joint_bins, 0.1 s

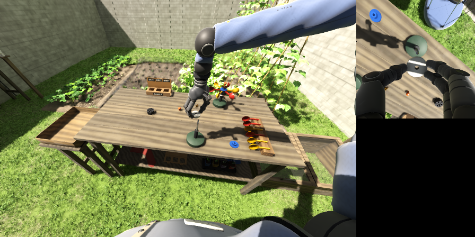R joints 121 34 -115 120 -71 18 61, 654 -139 1053, 0 0 -100, -38 93 0, 43, tips 0 -32 176, 15 34 178, -15 32 178. Torso joints 689. Base. Camera 139 -10 1509, 72 -3 -70, -5 -100 0

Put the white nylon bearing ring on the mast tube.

128 130 129 132 128 127 130 46 128 128 128 128 128 128 128 128 128 128 128 128 128
